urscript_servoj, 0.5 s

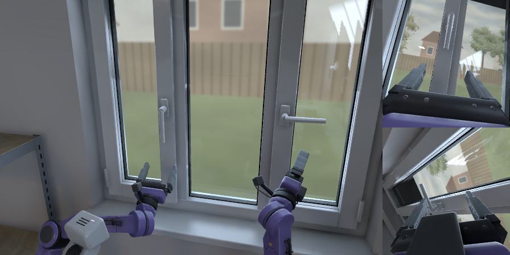R joints 153 71 98 78 44 60 -72, 415 -558 309, 87 -28 40, 46 19 -87, 94. L joints 145 2 99 82 -6 102 46, 418 -99 240, 87 -1 50, -1 -100 0, 94. Torso joints 562. Camera -510 -473 728, 91 25 -32, 26 -96 -1
servoj([2.6723, 1.2363, 1.7092, 1.3581, 0.7731, 1.0426, -1.2531]) # right
rq_move(0) # right
servoj([2.5351, 0.0282, 1.7274, 1.4333, -0.1079, 1.7806, 0.8102]) # left
rq_move(0) # left
set_torso([0.562])

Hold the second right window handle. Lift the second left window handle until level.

servoj([2.6556, 1.2120, 1.7398, 1.3260, 0.7695, 1.0503, -1.2725]) # right
servoj([2.5343, 0.0230, 1.7390, 1.4129, -0.1031, 1.7680, 0.7988]) # left
set_torso([0.603])
